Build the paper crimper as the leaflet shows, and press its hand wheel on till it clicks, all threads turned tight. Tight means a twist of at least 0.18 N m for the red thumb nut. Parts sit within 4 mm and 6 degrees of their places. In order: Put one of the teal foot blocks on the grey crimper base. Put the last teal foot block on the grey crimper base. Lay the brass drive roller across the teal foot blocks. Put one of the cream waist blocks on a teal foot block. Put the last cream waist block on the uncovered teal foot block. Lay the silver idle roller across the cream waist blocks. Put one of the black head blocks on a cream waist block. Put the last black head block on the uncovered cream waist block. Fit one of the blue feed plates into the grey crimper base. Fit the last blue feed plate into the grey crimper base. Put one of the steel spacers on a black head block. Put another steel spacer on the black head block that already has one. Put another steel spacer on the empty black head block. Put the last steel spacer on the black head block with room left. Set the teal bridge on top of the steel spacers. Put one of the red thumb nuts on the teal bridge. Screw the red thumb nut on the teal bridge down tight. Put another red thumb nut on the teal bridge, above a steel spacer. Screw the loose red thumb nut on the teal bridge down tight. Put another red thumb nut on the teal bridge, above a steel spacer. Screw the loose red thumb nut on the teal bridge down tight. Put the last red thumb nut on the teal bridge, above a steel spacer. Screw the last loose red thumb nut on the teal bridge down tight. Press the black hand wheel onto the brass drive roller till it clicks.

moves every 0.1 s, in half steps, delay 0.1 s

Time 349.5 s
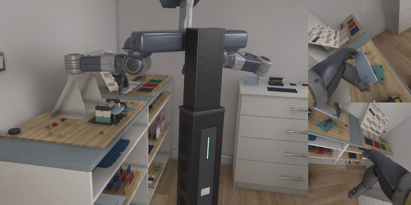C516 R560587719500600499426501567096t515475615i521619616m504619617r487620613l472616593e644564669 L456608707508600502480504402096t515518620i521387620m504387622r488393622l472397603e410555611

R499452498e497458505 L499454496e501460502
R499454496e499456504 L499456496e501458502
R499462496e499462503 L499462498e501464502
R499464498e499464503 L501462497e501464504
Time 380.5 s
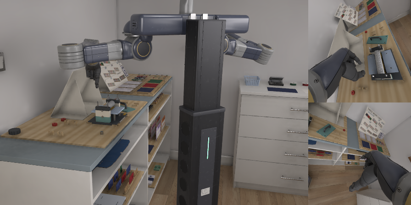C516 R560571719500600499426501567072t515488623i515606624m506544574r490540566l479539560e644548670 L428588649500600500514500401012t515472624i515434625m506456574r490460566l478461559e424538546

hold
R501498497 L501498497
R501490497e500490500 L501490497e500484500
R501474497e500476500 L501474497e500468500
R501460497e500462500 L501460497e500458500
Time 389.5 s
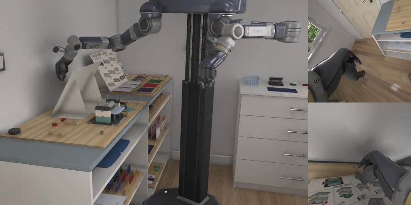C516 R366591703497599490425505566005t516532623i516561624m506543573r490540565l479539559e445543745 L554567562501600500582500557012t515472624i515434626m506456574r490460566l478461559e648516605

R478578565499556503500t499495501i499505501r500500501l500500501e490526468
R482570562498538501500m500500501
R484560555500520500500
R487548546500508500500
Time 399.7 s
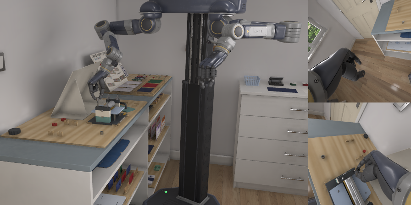C516 R429603643509599493408505462002t515535624i516560625m507545563r490542556l478542551e427523727 L554567562501600500582500557012t515472624i515434626m506456574r490460566l478461559e649516605

R501510502
R501510502
R501510502e498504494
R501510502e498502492
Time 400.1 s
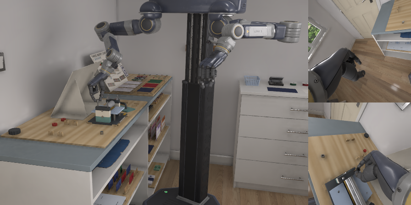C516 R429606643509599493408505462002t515535624i516560625m507545563r490542556l478542551e427525727 L554567562501600500582500557012t515472624i515434626m506456574r490460566l478461559e649516606

R501510502
R503508501
hold
hold
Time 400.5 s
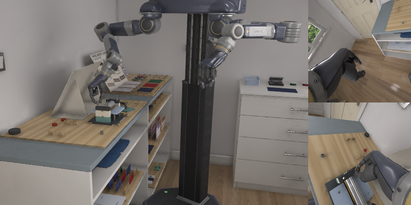C516 R429608643509599493408505462002t515535624i516560625m507545563r490542556l478542551e427526727 L554567562501600500582500557012t515472624i515434625m506456574r490460566l478461559e649516605

hold
R501506502
R501514502t500507498i501493498r500501500
R501516502t500502499i500498499r500501500
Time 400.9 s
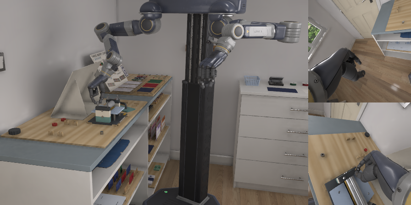C516 R429608643509599493408505462002t515535624i516560625m507545563r490542556l478542551e427526727 L554567562501600500582500557012t515472624i515434625m506456574r490460566l478461559e649516605

R501514502t500499500i500501500r500499500
R503508501t500498500i500502500r500499500
Rt500497500i500503500
R501500502
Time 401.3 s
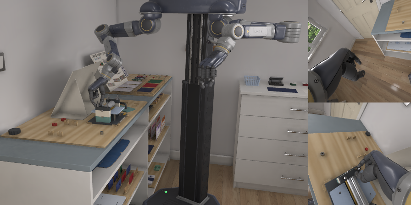C516 R429612643509599493408505462005t515533624i516562625m507545563r490542556l478542551e427529726 L554567562501600500582500557012t515472624i515434626m506456574r490460566l478461559e649516605

Rt500497500m500500501r500500501l500500501
R501498502i500501500m500499505r500500503l501498503
R502492499501498502500t500498500i500501500m500499504r500499504l500499503
R504484492501494502500t500498501i499501501m500499507r500499507l501498505
R510478472501484502500l500499503
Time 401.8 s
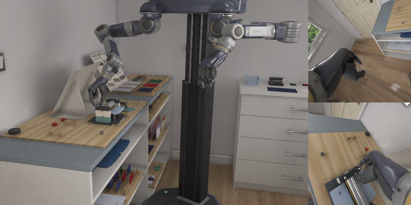C516 R429611643508599493408505462009t515529624i516564625m507544567r490541559l478540554e427528726 L554567562501600500582500557012t515472624i515434625m506456574r490460566l478461559e649516605

R516478449501472504500i500501500m500501504r500500504l500500503e479476452
R522498424504460505500t500499500m500500502r500500502l500500502e475486426
R528526408504452507500m499500502r500500502e480508410
R531552403502450508500m499500502e487522405
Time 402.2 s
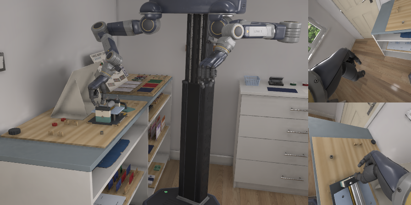C516 R432608632506600496417503444012t515528625i515566625m507544572r490541565l478540558e423525716 L554567562501600500582500557012t515472624i515434625m506456574r490460566l478461559e649516605

R530564407500450506500m500500502l501500501e498528404
R527560418500456506500
R521548433500464506500m500500501
R514532458499476504500
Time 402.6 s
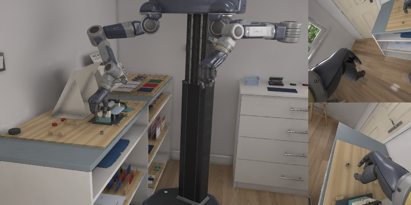C516 R438621612502600500443501418012t515527624i516566625m506543574r490541566l479540559e422530696 L554567562501600500582500557012t515472624i515434625m506456574r490460566l478461559e649516606

R508516479499486503500
R504506492
hold
hold
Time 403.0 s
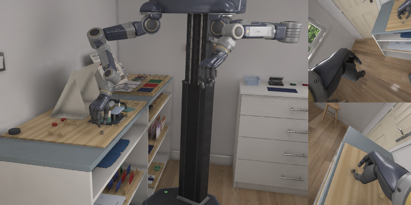C516 R440625605500600500454500411012t515527624i516566625m506543574r490541566l479540559e423532689 L554567562501600500582500557012t515472624i515434626m506456574r490460566l478461559e649516606

hold
R499510503
R498522501
R498534501e508524493
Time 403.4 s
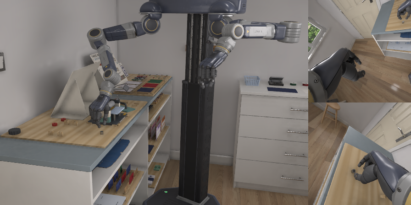C516 R440626605500600500453500412012t515527624i516566625m506543574r490541566l479540559e423533689 L554567562500600500582500557012t515472624i515434625m506456574r490460566l478461559e649516606

R500540500t500505500i499497500e510528493
R501530502i500496500e508522498
R501514502t500505500i500496500e504512499
R501504502t500504500i500495500e502504499
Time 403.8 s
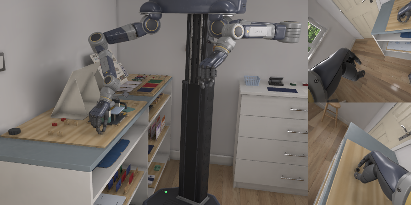C516 R439634604500600500453500412008t515530624i515564625m506543574r490541566l479540559e425538688 L554567562501600500582500557012t515472624i515434625m506456574r490460566l478461559e649516606

Rt500502500i500498500e501502497
Rt501506498i501494498m500500499r500500499l500500499
Rt501510497i502490497m500500497r500500497l500500497
Rt501511497i502490497
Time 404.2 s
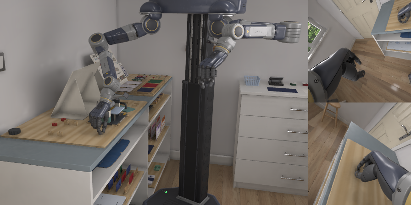C516 R439635604500600500453500412004t515533624i516561625m506543574r490541566l479540559e425539688 L554567562500600500582500557012t515472624i515434626m506456574r490460566l478461559e649516606

R499492504m500500497r500500497
R501482510498498501500t501511497i501490497m500500497r500500497l501501498
R501464525500496500500m500500497l501501498
R505448542500492500500m500500497r500500497l501501498e481448533
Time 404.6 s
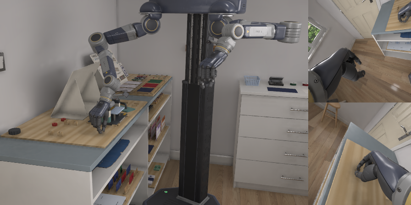C516 R439633605500600500454500411002t515535624i516560625m506544570r490541562l479540556e425538689 L554567562501600500582500557012t515472624i515434625m506456574r490460566l478461559e649516606

R504430560500488500500m500500497l500500498
R505416572500484500500m500500497r500501497l500500498
R507408575499484498500
R507410575501484497500m500500497r500501498l500501498e500386561
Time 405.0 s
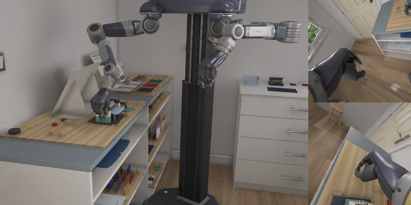C516 R440618617499600499462499408002t515535624i516560625m506544567r490541559l479541553e421524701 L554567562500600500582500557012t515472624i515434625m506456574r490460566l478461559e649516606

R508424573502484499500e510394551
R507444569502484499500m500501498r500501498
R506472561502486499500
R505498549500490500500
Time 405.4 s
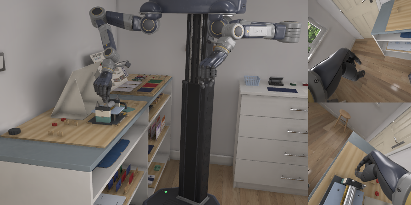C516 R441602632500600500473500404002t515535624i516560625m506544564r490542557l478542551e422503715 L554567562501600500582500557012t515472624i515434625m506456574r490460566l478461559e649516606

R502508533499494498500
R502508518
hold
hold
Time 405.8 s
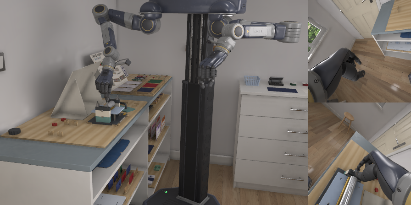C516 R442602640500600500478500403002t515535624i516560625m506545563r490542556l478542551e425501722 L554567562501600500582500557012t515472624i515434625m506456574r490460566l478461559e649516605

hold
hold
R501500504
R501504504501500502500
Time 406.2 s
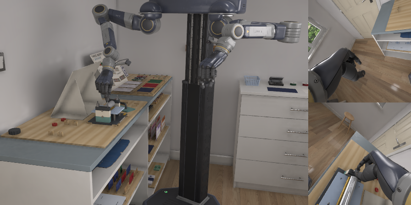C516 R442602640500600500478500403002t515535624i516560625m506545563r490542556l478542551e425501722 L554567562501600500582500557012t515472624i515434626m506456574r490460566l478461559e649516605

R501506502
R501508502
R501510502
R501510502
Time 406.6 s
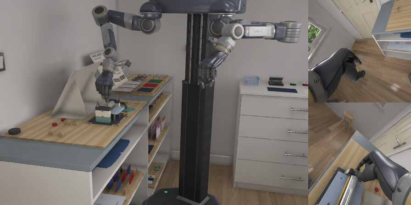C516 R442604640500600500478500403002t515535624i516560625m506545563r490542556l478542551e424503722 L554567562501600500582500557012t515472624i515434626m506456574r490460566l478461559e649516605

R501510502
R501510502
R501510502
R501510502
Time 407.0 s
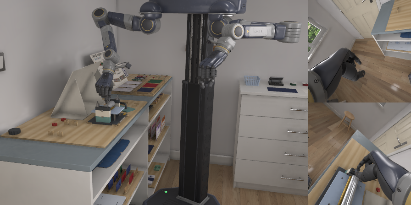C516 R442606640500600500478500403002t515535624i516560625m506545563r490542556l478542551e424506722 L554567562501600500582500557012t515472624i515434625m506456574r490460566l478461559e649516606

R501510502
hold
hold
hold
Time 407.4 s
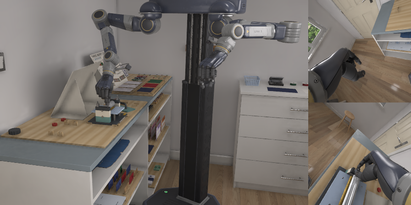C516 R442608640500600500478500402002t515535624i516560625m506545563r490542556l478542551e424508723 L554567562501600500582500557012t515472624i515434625m506456574r490460566l478461559e649516605

R501506502
R501514502t500507498i501492498r500501500
R501518502t500503499i500497499r500501500
R501516502t500499500i500501500r500499500
